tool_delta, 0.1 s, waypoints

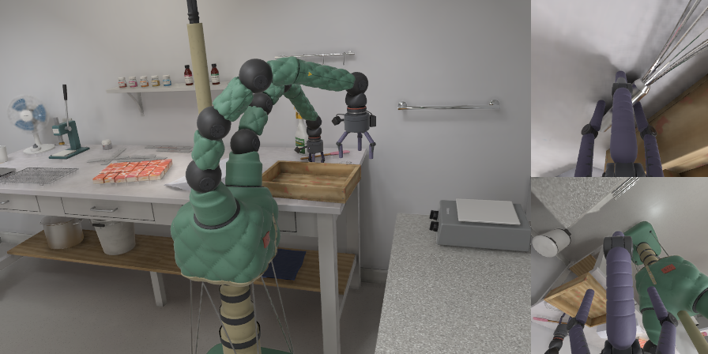R 275 481 1486, 0 100 0, -33 0 -94, 102. L 197 765 2214, 0 100 0, 63 0 -78, 54. Camera 1677, -3 34 94, 100 8 0

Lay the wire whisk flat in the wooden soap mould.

R500500500500500500500 L499500503500500499490
